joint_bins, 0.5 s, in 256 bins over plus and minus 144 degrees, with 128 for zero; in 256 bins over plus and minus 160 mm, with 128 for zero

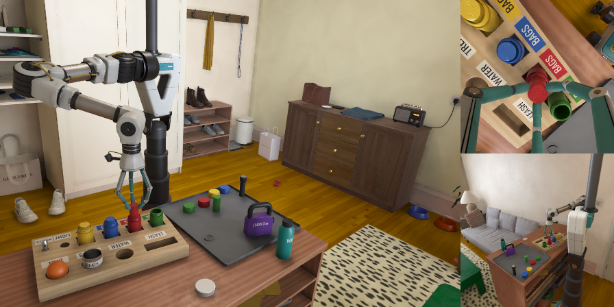R joints 75 86 -96 126 78 -74 -50, 394 -434 137, -1 2 -100, -2 100 2, 27, tips 0 -20 199, 18 11 199, -17 10 199. Torso joints 446. Base. Camera 1262 -1061 738, -56 75 -35, 78 62 8

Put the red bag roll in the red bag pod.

126 127 127 127 126 131 128 17 128 128 128 128 128 128 128 128 128 128 128 128 128
